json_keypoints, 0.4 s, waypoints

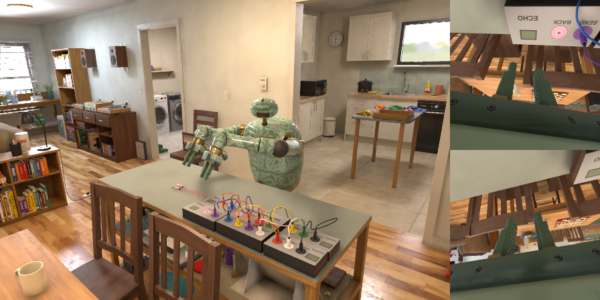R 691 -18 211, 67 13 -73, -23 97 -3, 27. L 706 202 207, 54 1 -84, 0 100 1, 27. Base. Camera 1395 1454 758, -53 -80 -28, -83 55 -3
{"right": {"points": [611.4, -34.3, 298.8, 696.7, -41.4, 211.3, 685.9, 4.7, 209.9]}, "left": {"points": [641.1, 201.0, 308.0, 706.0, 225.6, 207.4, 706.0, 178.7, 206.9]}, "base": [0.0, 0.0, 0.000]}

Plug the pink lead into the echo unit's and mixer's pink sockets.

{"right": {"points": [621.5, -34.5, 293.7, 696.5, -51.9, 198.6, 673.7, -12.6, 185.2]}, "base": [0.0, 0.0, -0.001]}
